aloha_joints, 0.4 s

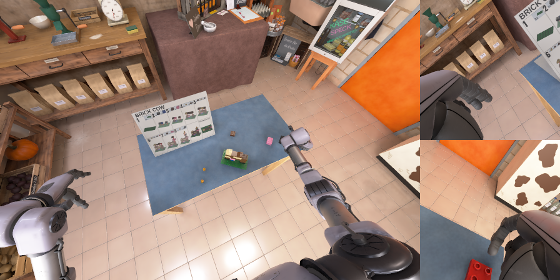R joints 10 36 53 -2 -69 95, 361 -701 16, 0 0 -100, -21 -98 0, 25, tips 15 19 109, 23 74 109, 5 43 75, -11 40 66, -27 37 59. L joints 11 36 130 32 -97 22, 471 365 308, 0 0 -100, -100 0 0, 96, tips 15 12 123, 26 -105 124, 5 -106 125, -16 -106 122, -40 -102 103. Torso joints 528. Base. Head -23 62. Camera 219 -25 842, 43 -18 -88, -39 -92 0
[0.186, 0.620, 2.267, 0.552, -1.699, 0.385, 1.00, 0.015, 0.012, 0.123, 0.026, -0.105, 0.124, 0.005, -0.106, 0.125, -0.016, -0.106, 0.122, -0.040, -0.102, 0.103, 0.175, 0.624, 0.930, -0.031, -1.202, 1.655, 0.26, 0.015, 0.019, 0.109, 0.023, 0.074, 0.109, 0.005, 0.043, 0.075, -0.011, 0.040, 0.066, -0.027, 0.037, 0.059, 0.528, 0.000, 0.000, 0.000, -0.399, 1.083]

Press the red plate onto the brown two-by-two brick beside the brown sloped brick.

[0.186, 0.621, 2.267, 0.553, -1.698, 0.386, 1.00, 0.015, 0.012, 0.123, 0.026, -0.105, 0.124, 0.005, -0.106, 0.125, -0.016, -0.106, 0.122, -0.040, -0.102, 0.103, 0.206, 0.600, 0.846, -0.063, -1.138, 1.654, 0.26, 0.015, 0.019, 0.109, 0.023, 0.074, 0.110, 0.005, 0.043, 0.074, -0.012, 0.041, 0.065, -0.027, 0.037, 0.059, 0.528, 0.000, 0.000, 0.000, -0.397, 1.083]
